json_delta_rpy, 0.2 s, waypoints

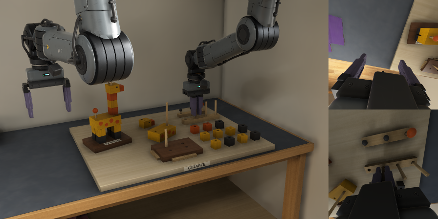R 435 -260 61, -1 0 -100, -5 -100 0, 13. L 320 300 200, 0 0 -100, 0 -100 0, 94. Base. Camera -684 421 522, 85 -41 -33, -44 -90 -2

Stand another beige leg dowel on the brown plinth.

{"right": {"grip": 0.00}, "left": {"position": {"x": 0.1, "y": -0.1, "z": 0.0}}, "base": {"forward": 0.0, "left": 0.1, "turn_left": 0.0}}
